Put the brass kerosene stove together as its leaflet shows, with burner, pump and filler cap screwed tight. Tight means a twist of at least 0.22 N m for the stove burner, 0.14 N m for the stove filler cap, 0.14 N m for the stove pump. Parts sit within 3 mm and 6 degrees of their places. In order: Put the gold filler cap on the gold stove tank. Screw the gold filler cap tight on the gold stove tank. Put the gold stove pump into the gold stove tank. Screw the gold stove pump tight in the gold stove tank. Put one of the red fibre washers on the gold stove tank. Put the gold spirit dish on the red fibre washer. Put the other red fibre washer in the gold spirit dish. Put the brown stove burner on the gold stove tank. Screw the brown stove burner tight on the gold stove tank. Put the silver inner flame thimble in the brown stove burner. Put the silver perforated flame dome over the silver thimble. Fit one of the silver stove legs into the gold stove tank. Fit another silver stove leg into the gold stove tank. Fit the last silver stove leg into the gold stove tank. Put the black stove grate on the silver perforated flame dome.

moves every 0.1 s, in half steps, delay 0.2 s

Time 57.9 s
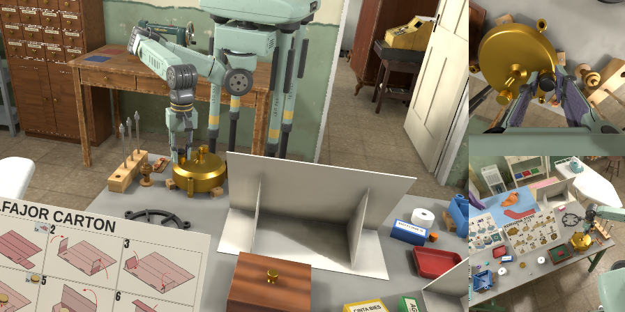C528 R472642519500600500401500485028e430580599

R500500500500616500500
R500500500500618500500e500500500
R500500500500618500500e498504500
R500500500500618500500e496508500
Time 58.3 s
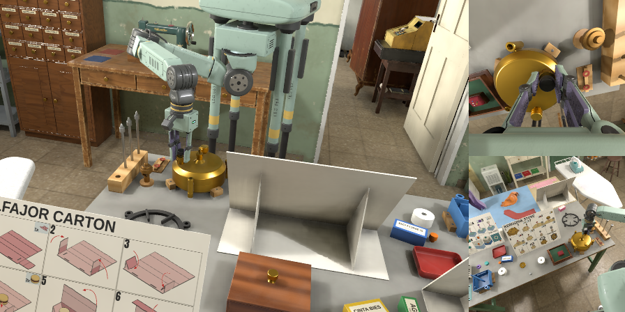C528 R472642519500600500422500563028e430579599

R500500500500616500500e500500498
R500500500500618500500
R500500500500618500500e506480504
R502500500500616500500e500500500
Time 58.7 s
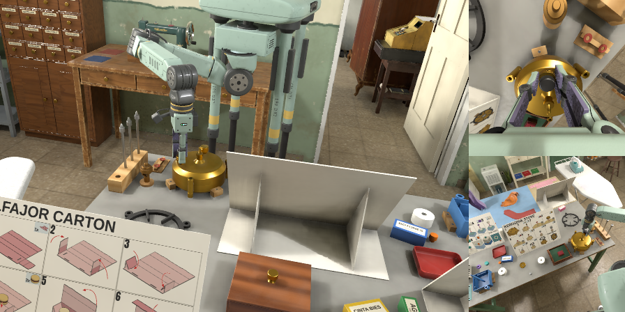C528 R472642519500600500495500600028e430578599

R502500500500608500500
R502500500500572500500
R502500500500530500500
hold
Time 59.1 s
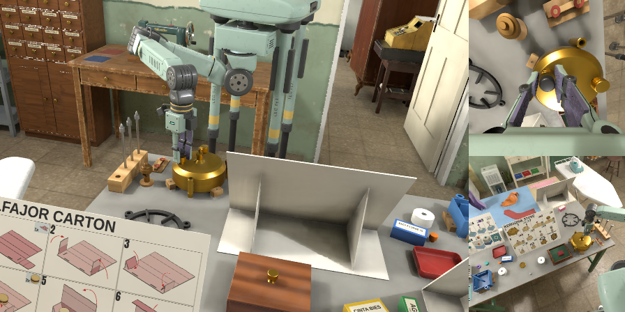C528 R472642519500600500566500575028e431576599

hold
R502500500500502500510
R502500500500496500509
R502500500500456500500
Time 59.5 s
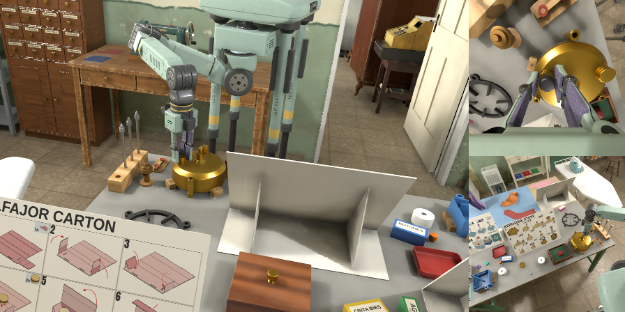C528 R472642519500600500570500571028e431576599

R500500500500410500500e486538498
R498500500500386498500
R500500500500384500500
R500500500500384500500
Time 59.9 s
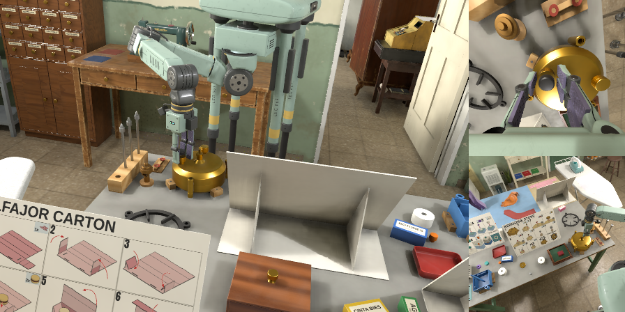C528 R472642519500600500537500593037e429582598

R500500500500382500500
R500500500500382500500
R500500500500382500500
R500500500500382500500e494538490
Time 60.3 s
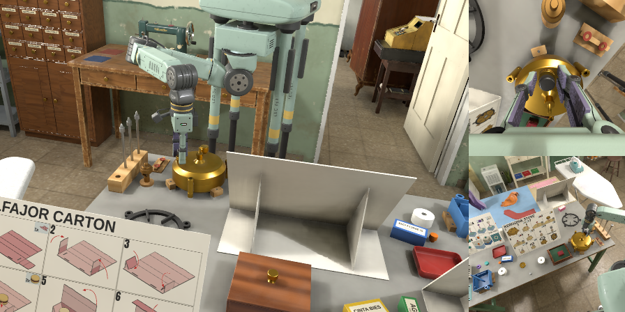C528 R472642519500600500457500590037e428588597

R500502500500384500500
R500502500500382500500
R500500500500382500500e500504498
R500500500500382500500e502488502
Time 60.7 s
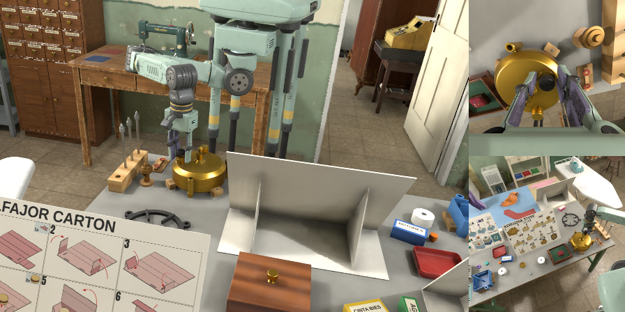C528 R472642519500600500404500529037e426595596

R500500500500384500500
R500500500500382500500
R500500500500382500500e500496502
R500500500500382500500
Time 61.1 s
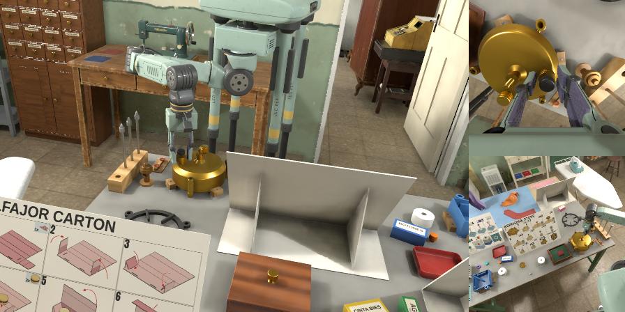C528 R472642519500600500414500448037e426596595

R500498500500384500500
R500500500500382500500e500500500
R500502500500382500500e502486502
R500500502500382500500
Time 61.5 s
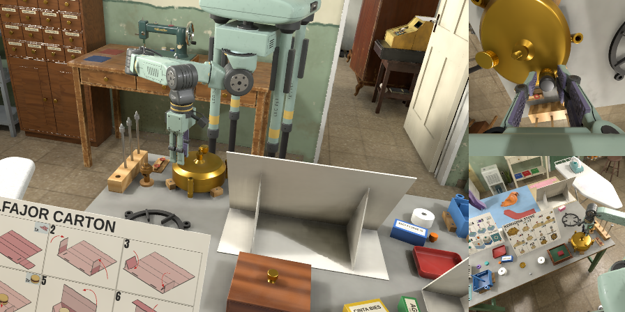C528 R472642519500600500481500402037e427596595

R500500500500382500500
R500500500500384500500e500496502
R500500500500382500500e502486502
R500498500500384500500
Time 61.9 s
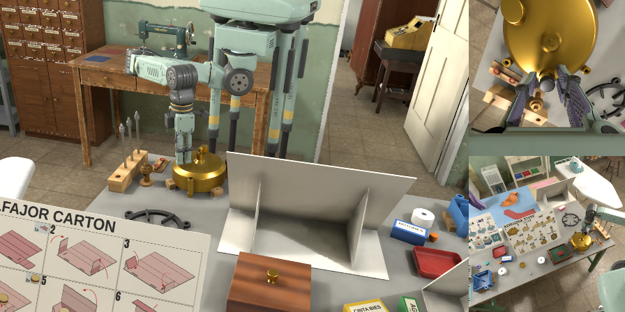C528 R472643519500600500560500420037e426596596

R500500500500382500500
R500502498500382500500
R500500500500390500481
R500500500500432500500
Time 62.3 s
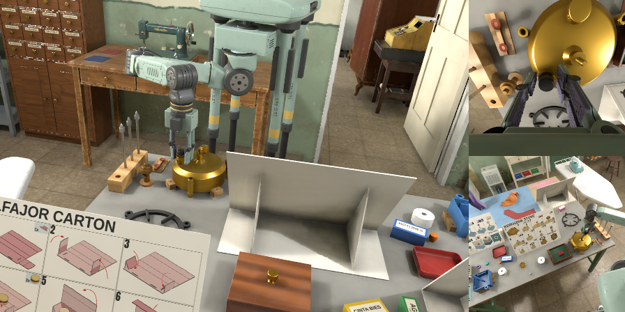C528 R472642519500600500599500490037e426598595

R500500500500482500500
R502500500500542500500
R502500500500590500500
R502500500500612500500
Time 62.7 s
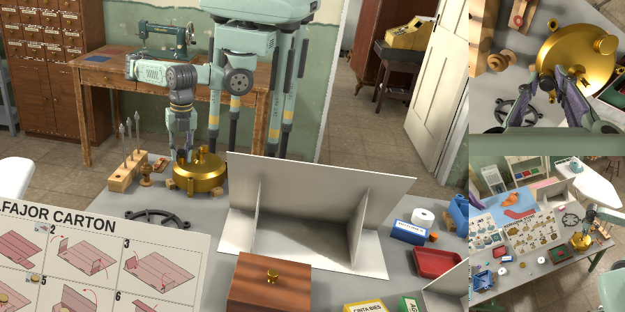C528 R472642519500600500597500526028e426599595

R502500500500618500500
R502500500500616500500
R502500500500618500500
R502500500500616500500
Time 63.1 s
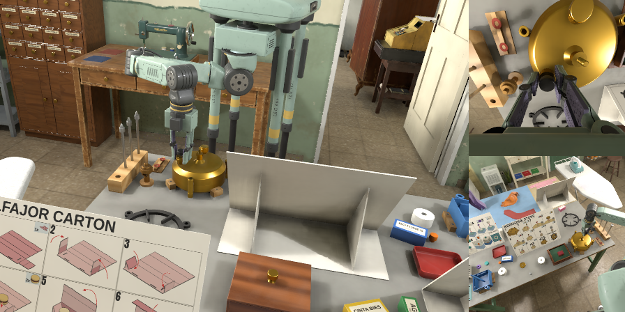C528 R472642519500600500587500451028e427594596

R502500500500618500500
R502500500500618500500
R502500498500616500500
R502500498500616500500
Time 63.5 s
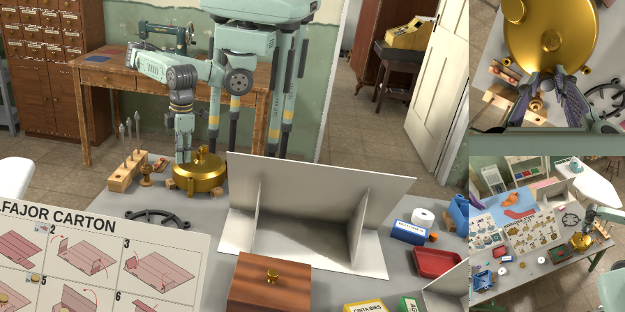C528 R472642519500600500523500403028e428588597

R500500498500618500500
R500500500500616500500
R500500500500618500500e510470504
R500500500500616500500e502494502
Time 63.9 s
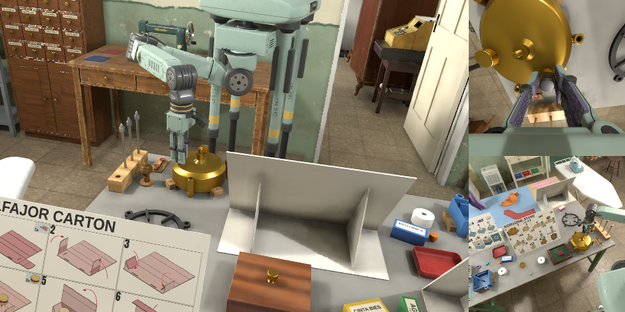C528 R472643519500600500444500417028e429581599

R500500500500616500500
R500500500500618500500e498508498
R500500500500618500500e498504500
R500500500500616500500e498508498
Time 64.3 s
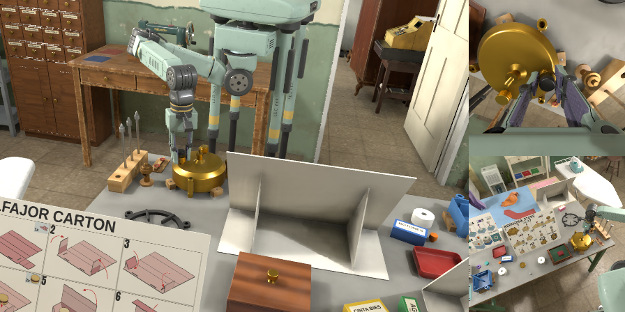C528 R472643519500600500401500486028e430579599

R500500500500618500500e500502498
R500500500500616500500
R500500500500614500500e500500500
R500500500500616500500e500502498
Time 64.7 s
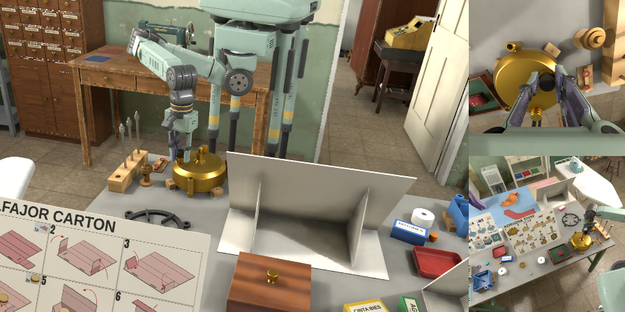C528 R472643519500600500422500563028e430579599

R500500500500616500500e498508498
R500500500500618500500e498504500
R500500500500618500500
R500500500500616500500
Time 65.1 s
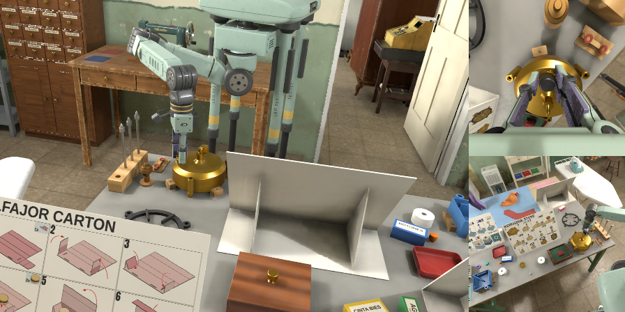C528 R472643519500600500493500600028e430580599

R502500500500608500500
R502500500500570500500
R502500500500530500500
hold
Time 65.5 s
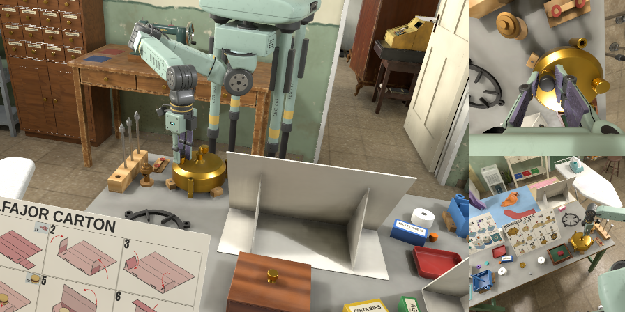C528 R472643519500600500565500576028e432573599

hold
R502500500500500500510
R502500500500496500509
R500500500500460500500e492522496
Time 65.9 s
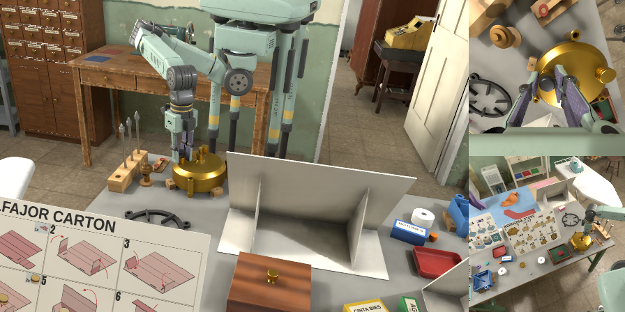C528 R472643519500600500570500572030e432573599

R498500500500422500500
R500500500500400500500
R500500500500396500500
R502500500500394500500
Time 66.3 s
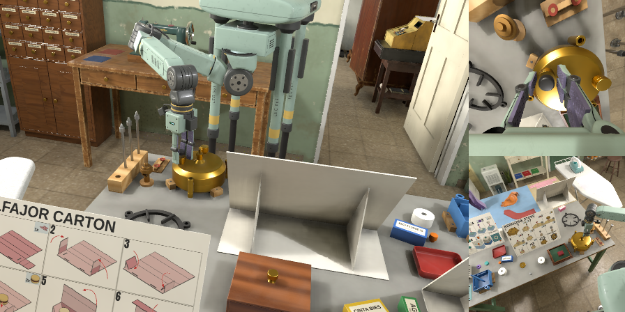C528 R472643519500600500541500591037e430578599

R500500500500398500500
R500502500500398500500e490536494
R500500500500398500500
R498500500500396500500
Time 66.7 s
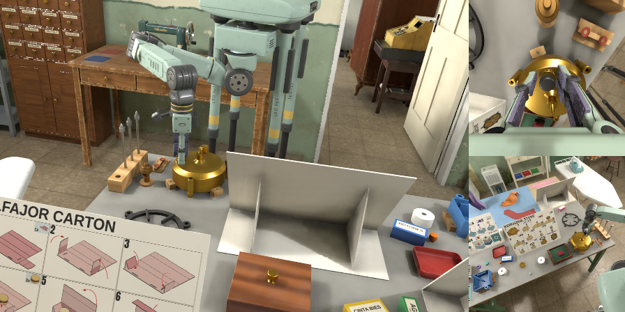C528 R472643519500600500469500595037e428585598

R500500500500398500500
R500500500500394500500
R500500500500396502500
R500502500500398500500e496532492
